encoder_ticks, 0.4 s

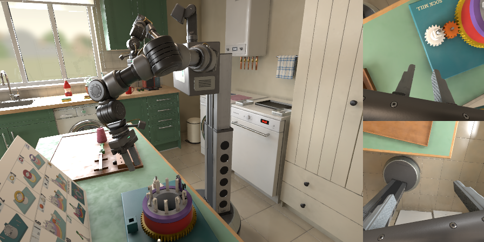R joints -38 146 61 137 -61 31 160, 372 -228 346, 0 0 -100, 50 -87 0, 110. L joints 100 51 -125 87 -80 9 94, 454 507 104, -26 14 -96, 48 88 0, 33. Torso joints 847. Base. Camera 451 1207 482, -24 -92 -31, -96 27 -4
1618,3710,2741,3606,1356,2396,3867,110,3182,2633,625,3035,1139,2151,3120,33,847,0,0,2048

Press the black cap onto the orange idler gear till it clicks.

1619,3710,2741,3603,1356,2400,3864,110,3139,2466,620,2902,1185,2269,3329,33,845,0,0,2048
